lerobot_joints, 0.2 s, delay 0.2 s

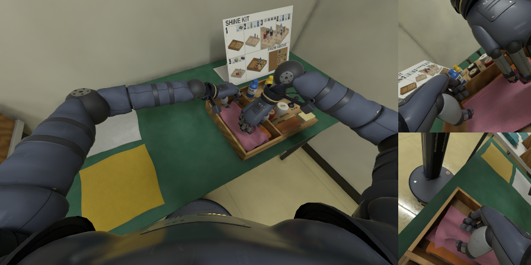R joints 60 57 -61 112 93 -90 -63, 427 -240 61, 13 -28 -95, -38 87 -31, 26, tips 15 26 124, 21 67 126, 4 67 125, -13 68 122, -28 69 109. L joints 77 11 -95 80 67 -18 13, 567 -178 59, 17 -39 -91, -37 83 -42, 26, tips 15 -26 125, 21 -68 125, 4 -67 125, -13 -68 122, -27 -69 110. Torso joints 628. Base. Head -3 57. Camera 120 -4 525, 54 -3 -84, -5 -100 0
{"right_j1.pos": 59.6, "right_j2.pos": 57.0, "right_j3.pos": -60.9, "right_j4.pos": 112.0, "right_j5.pos": 93.1, "right_j6.pos": -89.9, "right_j7.pos": -62.6, "right_grip.pos": 27, "right_thumb_x.pos": 14.9, "right_thumb_y.pos": 26.5, "right_thumb_z.pos": 124.1, "right_index_x.pos": 20.9, "right_index_y.pos": 67.2, "right_index_z.pos": 125.7, "right_middle_x.pos": 4.1, "right_middle_y.pos": 67.2, "right_middle_z.pos": 125.3, "right_ring_x.pos": -12.6, "right_ring_y.pos": 67.8, "right_ring_z.pos": 121.9, "right_little_x.pos": -27.6, "right_little_y.pos": 69.4, "right_little_z.pos": 109.5, "left_j1.pos": 76.5, "left_j2.pos": 11.3, "left_j3.pos": -95.3, "left_j4.pos": 80.0, "left_j5.pos": 66.5, "left_j6.pos": -18.5, "left_j7.pos": 13.2, "left_grip.pos": 27, "left_thumb_x.pos": 15.2, "left_thumb_y.pos": -26.2, "left_thumb_z.pos": 124.5, "left_index_x.pos": 20.8, "left_index_y.pos": -67.6, "left_index_z.pos": 125.2, "left_middle_x.pos": 4.1, "left_middle_y.pos": -67.2, "left_middle_z.pos": 125.1, "left_ring_x.pos": -12.5, "left_ring_y.pos": -67.7, "left_ring_z.pos": 121.5, "left_little_x.pos": -27.3, "left_little_y.pos": -69.5, "left_little_z.pos": 109.6, "t1.pos": 627.6, "forward.pos": 0.0, "left.pos": 0.0, "turn_left.pos": 0.0, "pan.pos": -2.9, "tilt.pos": 57.4}

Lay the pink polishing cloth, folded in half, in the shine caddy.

{"right_j1.pos": 60.6, "right_j2.pos": 57.7, "right_j3.pos": -58.1, "right_j4.pos": 110.5, "right_j5.pos": 99.7, "right_j6.pos": -91.2, "right_j7.pos": -64.1, "right_grip.pos": 27, "right_thumb_x.pos": 14.9, "right_thumb_y.pos": 25.9, "right_thumb_z.pos": 123.9, "right_index_x.pos": 20.8, "right_index_y.pos": 67.1, "right_index_z.pos": 125.7, "right_middle_x.pos": 4.1, "right_middle_y.pos": 67.4, "right_middle_z.pos": 125.7, "right_ring_x.pos": -12.7, "right_ring_y.pos": 67.9, "right_ring_z.pos": 121.9, "right_little_x.pos": -27.8, "right_little_y.pos": 69.3, "right_little_z.pos": 109.5, "left_j1.pos": 82.1, "left_j2.pos": 10.1, "left_j3.pos": -95.8, "left_j4.pos": 80.2, "left_j5.pos": 73.9, "left_j6.pos": -25.6, "left_j7.pos": 11.4, "left_grip.pos": 27, "left_thumb_x.pos": 14.9, "left_thumb_y.pos": -25.6, "left_thumb_z.pos": 124.3, "left_index_x.pos": 21.2, "left_index_y.pos": -68.3, "left_index_z.pos": 125.2, "left_middle_x.pos": 4.1, "left_middle_y.pos": -67.9, "left_middle_z.pos": 124.9, "left_ring_x.pos": -12.8, "left_ring_y.pos": -67.5, "left_ring_z.pos": 121.8, "left_little_x.pos": -27.3, "left_little_y.pos": -69.7, "left_little_z.pos": 109.6, "t1.pos": 627.6, "forward.pos": 0.0, "left.pos": 0.0, "turn_left.pos": 0.0, "pan.pos": -3.1, "tilt.pos": 57.3}
